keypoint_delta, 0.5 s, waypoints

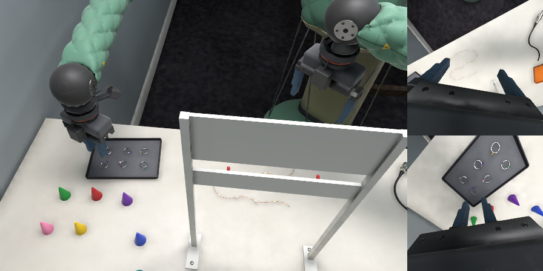R -270 663 476, -3 100 -5, 88 0 -48, 29. L 250 524 499, 0 100 0, 71 0 -70, 110. Camera 746, 0 79 62, 100 1 0

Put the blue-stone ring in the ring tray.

R499475499500501501500501501 L500500500500500499500500499
